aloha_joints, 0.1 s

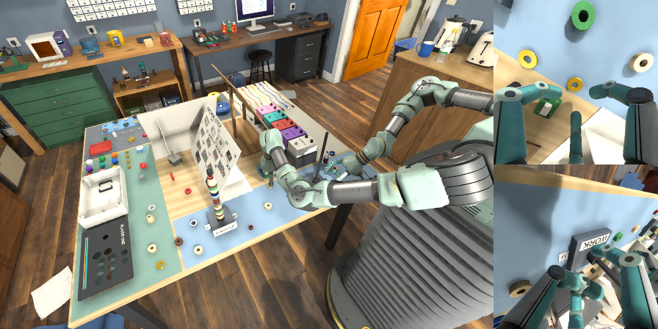R joints 82 5 -128 103 28 -40 92, 429 134 41, 28 59 -76, 32 69 65, 50, tips 0 29 102, 31 18 147, -31 18 147. L joints 44 35 -28 70 88 -125 29, 552 388 47, 0 0 -100, -91 42 0, 44, tips 0 30 133, 26 -15 132, -26 -15 132. Torso joints 417. Base. Camera -76 753 857, 66 -27 -70, -42 -90 -5
[0.762, 0.607, -0.493, 1.219, 1.543, -2.186, 0.503, 0.31, 0.000, 0.030, 0.133, 0.026, -0.015, 0.132, -0.026, -0.015, 0.132, 1.426, 0.091, -2.242, 1.806, 0.482, -0.693, 1.599, 0.35, 0.000, 0.029, 0.102, 0.031, 0.018, 0.147, -0.031, 0.018, 0.147, 0.417, 0.000, 0.000, 0.000]

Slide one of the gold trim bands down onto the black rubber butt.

[0.761, 0.607, -0.493, 1.220, 1.543, -2.187, 0.504, 0.31, 0.000, 0.030, 0.133, 0.026, -0.015, 0.132, -0.026, -0.015, 0.132, 1.422, 0.087, -2.239, 1.797, 0.479, -0.689, 1.597, 0.35, 0.000, 0.029, 0.102, 0.031, 0.017, 0.147, -0.030, 0.018, 0.147, 0.417, 0.000, 0.000, 0.000]
